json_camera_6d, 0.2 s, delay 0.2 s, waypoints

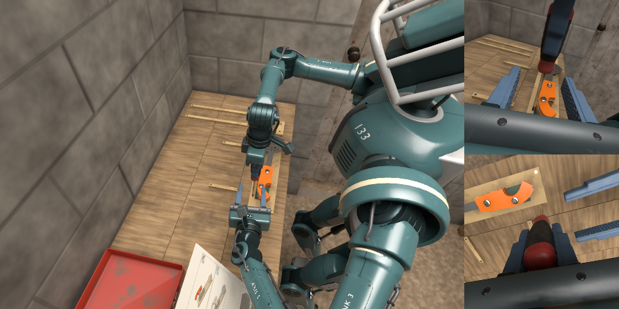R 72 43 837, 0 66 75, -25 73 -64, 29. L 59 108 828, 11 -69 72, 99 9 -7, 56. Base. Camera 878, 1 -66 -75
{"right": {"position": [0.072, 0.043, 0.837], "rotation": [0.969, 0.185, -0.162, -0.246, 0.726, -0.642], "gripper": 0.029}, "left": {"position": [0.059, 0.108, 0.828], "rotation": [0.014, -0.719, -0.695, 0.994, 0.088, -0.071], "gripper": 0.056}, "base": [0.000, 0.000, 0.000]}

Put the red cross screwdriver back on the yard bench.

{"right": {"position": [0.060, 0.079, 0.804], "rotation": [0.991, 0.102, -0.085, -0.133, 0.737, -0.663], "gripper": 0.000}, "left": {"position": [0.058, 0.108, 0.828], "rotation": [0.006, -0.721, -0.693, 0.994, 0.081, -0.076], "gripper": 0.056}, "base": [0.000, 0.000, 0.000]}
